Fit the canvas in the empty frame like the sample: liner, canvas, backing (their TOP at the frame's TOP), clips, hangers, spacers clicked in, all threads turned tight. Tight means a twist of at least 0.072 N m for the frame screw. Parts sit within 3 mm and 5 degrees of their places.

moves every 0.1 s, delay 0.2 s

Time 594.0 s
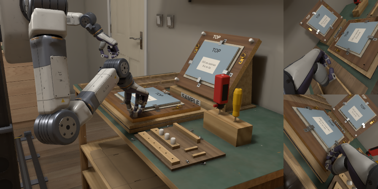C518 R493606527501600500568500573015t519531624i526560625m504563626r490542557l478541551e441585439 L458573629500600500400500499005t518467606i518439608m506457574r490460566l479461560e353519643

R500497500m501499500r500499505
R500492500r500499505l500500503
R503484495r500500502l500500503
R509477487r500500502
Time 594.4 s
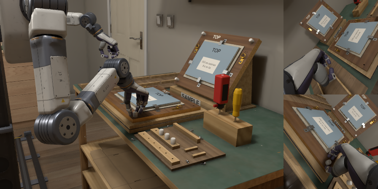C518 R493606527501600500568500573028t515525624i524568625m506568626r490541563l478539555e441585439 L458573629500600500400500499005t518467606i518439608m506457574r490460566l479461560e353519643

R519479475l501500502
R528489462
R534497453
R535500450
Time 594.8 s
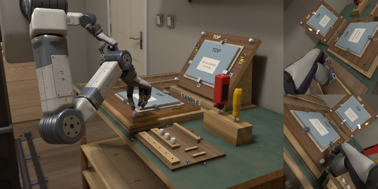C518 R497598521501600500568499573027t515525624i524568625m506568626r490540566l478539558e446583436 L458573629500600500400500499005t518467606i518439608m506457574r490460566l479461560e353519643

R536500450
R536500450
R534502454
R530508460e500484479
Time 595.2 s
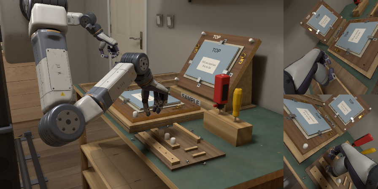C518 R511597501500600500568500573027t515525624i524568625m506568626r490540566l479539559e450574420 L458573629500600500400500499005t518467606i518439608m506457574r490460566l479461560e353518643

R523514468e497491487
R515517479
R509516487
R505513493
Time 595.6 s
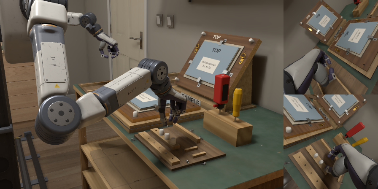C518 R524600484500600500568500573027t515525624i524568625m506568626r490540566l479539559e450567410 L458573629500600500400500499005t518467606i518439608m506457574r490460566l479461560e353519643

R503508496
hold
hold
R499500500
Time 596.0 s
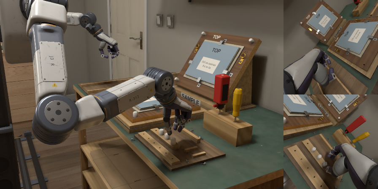C518 R527605480500600500568500573027t515525624i524568625m506568626r490540566l479539559e449567409 L458573629500600500400500499005t518467606i518439608m506457574r490460566l479461560e353519643

hold
hold
hold
R500507500
R499514500
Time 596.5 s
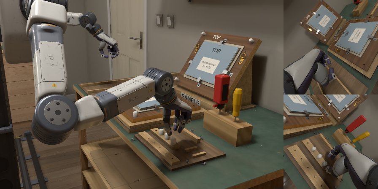C518 R527605480501600500568500573027t515525624i524568625m506568626r490540566l479539559e449567409 L458573629500600500400500499005t518467606i518439608m506457574r490460566l479461560e353519643

R498518500
R499517500
R500510499
R500504500
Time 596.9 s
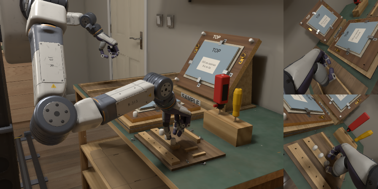C518 R526610480500600500568500573027t515525624i524568625m506568626r490540566l479539559e448568410 L458573629500600500400500499005t518467606i518439608m506457574r490460566l479461560e353519643

hold
Rt500503501i499496501m500494500
hold
Rt500504500i500495500m500494499
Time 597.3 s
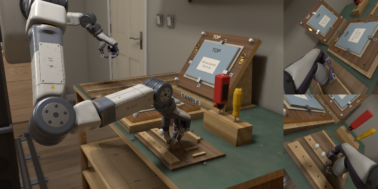C518 R526613480501600500568500573027t515525624i524568625m506568626r490540566l479539559e447568410 L458573629500600500400500499005t518467606i518439608m506457574r490460566l479461560e353519643

Rt500505500i500493500m500494500
Rt500505500i500494500
Rt500504500i500494500m500495500
Rt500500499i500493499m500500499
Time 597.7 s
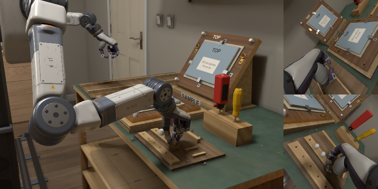C518 R526613480501600500568500573016t515530624i524562626m506561625r490540566l479539559e447568410 L458573629500600500400500499005t518467606i518439608m506457574r490460566l479461560e353519643

Ri500493499
Rt500504499i500498499m500498499
Rt501510498i499499499m500495499r500500498l500500499
Rt501511498i499499499r500500497l500500497
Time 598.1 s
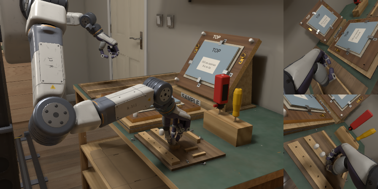C518 R526613480501600500568500573012t515530624i524555626m506559625r490540566l479539559e447568410 L458573629500600500400500499005t518467606i518439608m506457574r490460566l479461560e353519643

Ri499496499
Rm500494498r500500497l501500498
Rt501509498i499495498r500500497l501501498
Rm500494497r500500497l501501498
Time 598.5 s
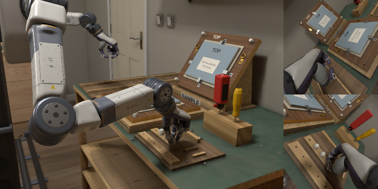C518 R526613480501600500568500573010t515532624i524557626m506559626r490540564l479539557e447568410 L458573629500600500400500499005t518467606i518439608m506457574r490460566l479461560e353519643

Rt501510497r500500497l500500498
Rr500500497l500500498
Rt501511497l500500498
Rr500501497l500501498
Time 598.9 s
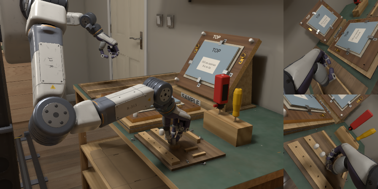C518 R526613480501600500568500573009t515532625i524556625m506558625r490540561l479540554e447568410 L458573629500600500400500499005t518467606i518439608m506457574r490460566l479461560e353519643

R500499500m500494497
R500496500l500501499
R500490500t501511497r499501499l500501499
R501477502
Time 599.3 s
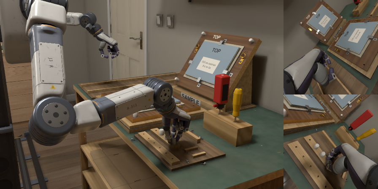C518 R526613480501600500568500573009t516532624i524556625m506558625r490541557l479541552e447568410 L458573629500600500400500499005t518467606i518439608m506457574r490460566l479461560e353519643

R503465507i499495498m499493497r500501499
R507464516t501512496r500502499
R511472528
R517484543500501501500
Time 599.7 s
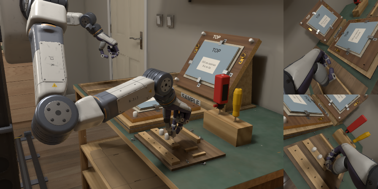C518 R527604481501600500568499573009t516532624i524556625m506558625r490542556l478542551e450567409 L458573629500600500400500499005t518467606i518439608m506457574r490460566l479461560e353519643

R522494555t501512497e538518549
R525499562e537518557
R525500564e534513558
R524500563500500499500
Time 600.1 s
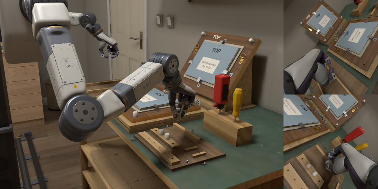C518 R533596498500600500569500573009t516533624i524556625m506558625r490543556l478542551e464571422 L458573629500600500400500499005t518467606i518439608m506457574r490460566l479461560e353519643

R524499562
R524500562
R524500562
R523502560
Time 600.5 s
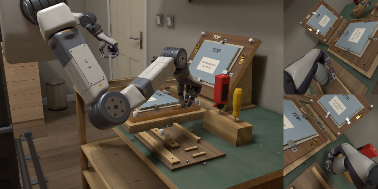C518 R544596524500600499569500573009t516533624i524556625m506558625r490543556l478542551e478574447 L458573629500600500400500499005t518467606i518439608m506457574r490460566l479461560e353519643

R521505555
R516510542e513488534
R511513528e511489517
R507513515e508492506
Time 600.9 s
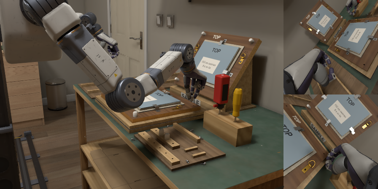C518 R553596549500600499569501573009t516533624i524556625m506558625r490543556l478542551e487570470 L458573629500600500400500499005t518467606i518439608m506457574r490460566l479461560e353519643

R504510508e505495502
R502506503e502498500
Rt500512497m500492497
hold
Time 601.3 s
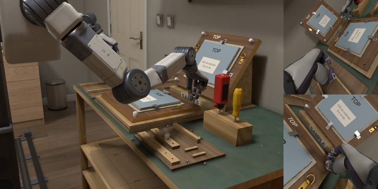C518 R556601558500600499569500573009t516533624i524556625m506558625r490543556l478542551e491566475 L458573629500600500400500499005t518467606i518439608m506457574r490460566l479461560e353519643

hold
hold
R500504500501500498500
R500508500
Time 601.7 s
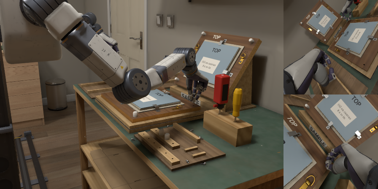C518 R557602558500600500569500573009t516532625i524556625m506558626r490543556l478542551e492566475 L458573629500600500400500499005t518467606i518439608m506457574r490460566l479461560e353519643

R499509500501500498500
R500506500
R500504500
R500504500
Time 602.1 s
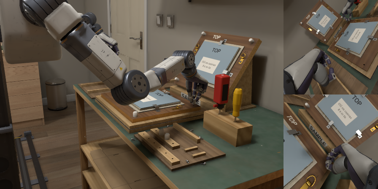C518 R557604558503600501569497573009t516532625i524556625m506558626r490543556l478542551e490567474 L458573629500600500400500499005t518467606i518439608m506457574r490460566l479461560e353519643

hold
hold
Rt500512496i498496499m499491495
hold
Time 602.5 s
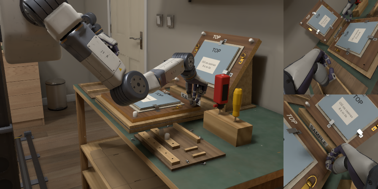C518 R557606558503600501569497573009t516533625i524556625m506558626r490543556l478542551e490567474 L458573629500600500400500499005t518467606i518439608m506457574r490460566l479461560e353519643

hold
Rt501523491i498489496m500487493r500499501l500499501
Rt504538481i496482492m499480488r500499502
R500503500t506546473i495478489m498476485r500500501
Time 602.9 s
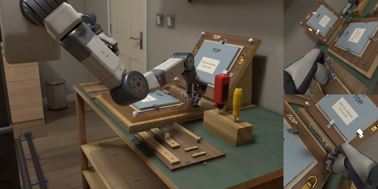C518 R557606558503600501569497573009t516532625i524556626m506558625r490543556l478542551e490567474 L458573629500600500400500499005t518467606i518439608m506457574r490460566l479461560e353519643

R500507500i496477489m498475484l501500500
R500509500i497477488r500501499
R500511499i495479489l500501499
R500515499t505544474
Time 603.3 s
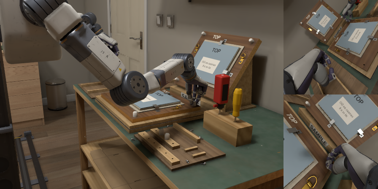C518 R557606559503600502569497573007t516534624i524555625m506558625r490543557l478541552e490567474 L458573629500600500400500499005t518467606i518439608m506457574r490460566l479461560e353519643

R500517499
R500518499t506544473i495478488m499477487
hold
hold
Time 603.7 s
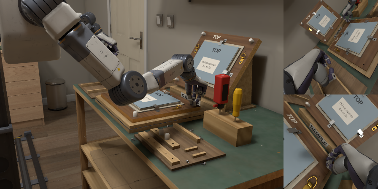C518 R557607559505600502569495573006t516535624i524554625m505558625r490543556l478542551e489567475 L458573629500600500400500499005t518467606i518439608m506457574r490460566l479461560e353519643

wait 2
R500512499
R500507499
R500502500
R500498500
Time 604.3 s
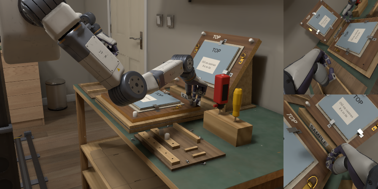C518 R557607558505600502569495572006t516535623i524554625m506558625r490543556l478542551e489568475 L458573628500600500400500499005t518467606i518439608m506457574r490460566l479461560e353519643

R500497500
Rt505541476i495479489m499477487r500500499
Rt504538480i495481491m499479489
Rm499479488
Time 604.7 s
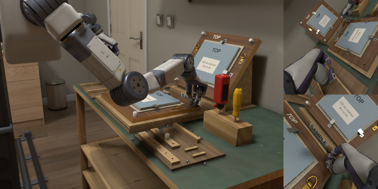C518 R557607558503600501569497573006t516535623i524555625m506558625r490543556l478542551e490568474 L458573629500600500400500499005t518467606i518439608m506457574r490460566l479461560e353519643

Rt505542475i494480490m499477486
Rt506543473i493486492m499474484
hold
Rt507543474i495484491
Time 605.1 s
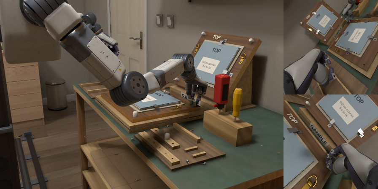C518 R556606558503600501569497573003t516536623i526550623m506559626r490543556l478542551e489568474 L458573629500600500400500499005t518467606i518439608m506457574r490460566l479461560e353519643

Rt505534484i496487494m500479489
Rt502512496i499496498m500492497
Rt500499500i500501500m501501500
Rt500497500i500504500m501503500
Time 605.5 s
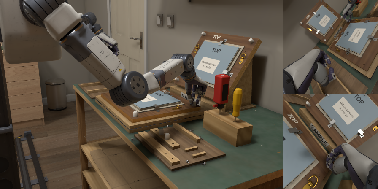C518 R556606559503600501569497573004t515536623i524550624m504559626r490543556l478542551e489568474 L458573629500600500400500499005t518467606i518439608m506457574r490460566l479461560e353519643

Rt500496500i500505500m501505500
Rt500490500i501515501m501510499r500498504l501498504
Ri501516501m501507499l500499503
Rt500496501i499511501m501503500r500498507l501498506
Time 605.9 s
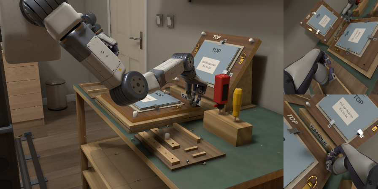C518 R556606559503600501569497573013t515531624i525556624m505564626r490543556l478542551e490567474 L458573629500600500400500499005t518467606i518439608m506457574r490460566l479461560e353519643

Ri498503501m501499500r500500504l500499503
Rt500501500r500500504l500500503
R500500500l500500502
R500495500r500500502
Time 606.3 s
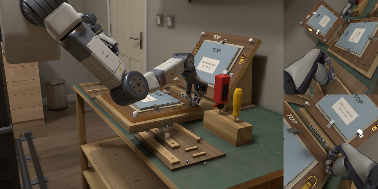C518 R557606558503600501569497573028t515525625i524569626m506569626r490541563l478540556e490567474 L458573629500600500400500499005t518467606i518439608m506457574r490460566l479461560e353519643

R499488498r500500502
R494480488l501500501
R487477475r500499501
R480484459500500501500
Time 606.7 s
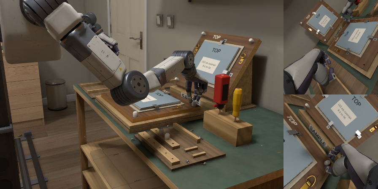C518 R556602558503600501569497573027t515525624i524568626m507568625r490541565l478540558e490567474 L458573629500600500400500499005t518467606i518439608m506457574r490460566l479461560e353519643

R474494447l500500501
R471501441499500501500
R470502439499500501500
R470501441
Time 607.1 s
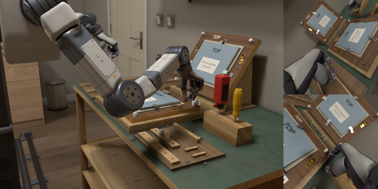C518 R547597540503600501569497572027t515525624i524568626m507568625r490540566l479540559e486571459 L458573629500600500400500499005t518467606i518439608m506457574r490460566l479461560e353519643

R470501441500500502500
R470501440
R470501441499500502500
R473505446
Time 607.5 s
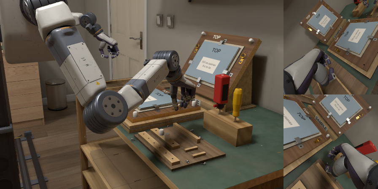C518 R535597515502600501569498572027t515525624i524568626m507568625r490540566l479540560e476571433 L458573629500600500400500499005t518467606i518439608m506457574r490460566l479461560e353519643

R477510455
R484516467
R490518480
R494516488
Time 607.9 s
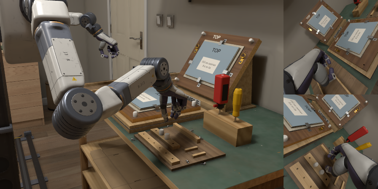C518 R524600494501600501569499572027t515525624i524568626m507568625r490540566l479540560e462563410 L458573629500600500400500499005t518467606i518439608m506457574r490460566l479461560e353519643

R497511493
R499506496
hold
hold
